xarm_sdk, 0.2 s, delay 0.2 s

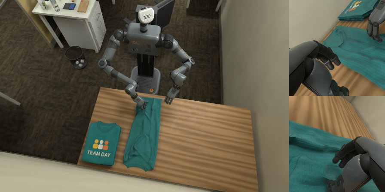R 591 75 66, 5 8 -100, 53 84 9, 39, tips 17 19 123, 26 75 125, 6 75 124, -15 76 121. L 545 305 195, 10 -4 -99, -92 39 -11, 52, tips 17 -13 124, 27 -80 125, 6 -81 124, -16 -81 121. Base. Camera 1164 199 1557, -41 -7 -91, -17 99 0
right.set_servo_cartesian([591.1, 75.3, 65.7, 174.6, -0.3, 147.5])
right.set_gripper_position(345)
right.move_thumb(17.1, 19.3, 123.2)
right.move_index(26.1, 74.7, 124.7)
right.move_middle(5.6, 74.9, 124.5)
right.move_ring(-15.1, 75.5, 121.2)
left.set_servo_cartesian([544.7, 305.0, 194.7, -173.9, -0.2, -112.8])
left.set_gripper_position(457)
left.move_thumb(16.7, -12.7, 123.7)
left.move_index(26.6, -80.5, 124.6)
left.move_middle(5.6, -81.2, 124.3)
left.move_ring(-15.7, -81.2, 120.6)
base.move(0.0, 0.0, 0.0)

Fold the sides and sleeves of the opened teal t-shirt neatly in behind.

right.set_servo_cartesian([572.9, 87.6, 65.6, 173.4, 0.2, 132.1])
right.set_gripper_position(344)
right.move_thumb(17.2, 19.0, 123.2)
right.move_index(26.0, 75.0, 124.7)
right.move_middle(5.6, 74.8, 124.5)
right.move_ring(-15.4, 75.3, 121.2)
left.set_gripper_position(460)
left.move_thumb(16.9, -12.7, 123.6)
left.move_index(26.8, -80.3, 124.6)
left.move_middle(5.6, -81.3, 124.3)
left.move_ring(-15.8, -80.9, 120.6)
